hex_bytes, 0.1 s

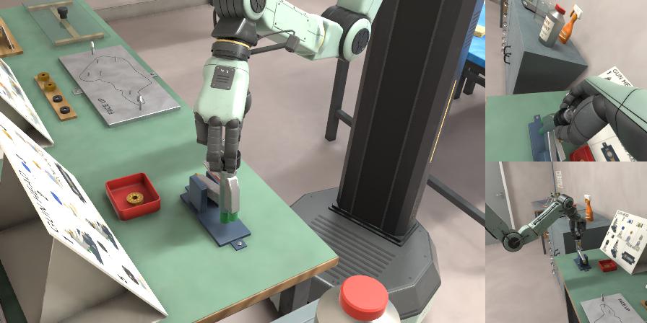R 4 569 784, 1 100 0, -24 1 -97, 36, tips 19 27 148, 31 80 150, 9 82 149, -14 51 67. Base. Camera 747, 3 60 80, 100 -5 0

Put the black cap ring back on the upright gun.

8008008007F88149DFD29800800800800800800800800800800800800800800800
